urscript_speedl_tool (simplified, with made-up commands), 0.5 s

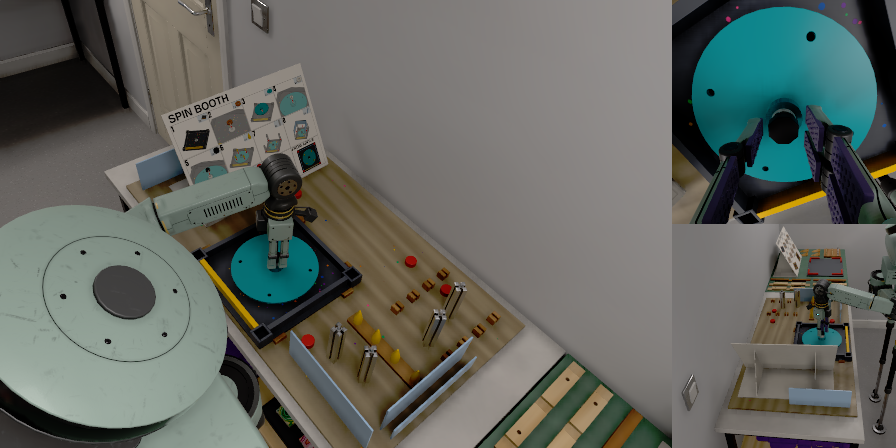R -53 936 745, -4 100 0, 22 0 -98, 40. Base. Camera 1023, 7 74 67, 100 -9 0

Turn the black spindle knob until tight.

speedl(in_tool([-0.001, 0.001, 0.002, -0.01, 0.05, -1.02]), a=5)
rq_move(170)
set_base([0.000, 0.000, 0.000])
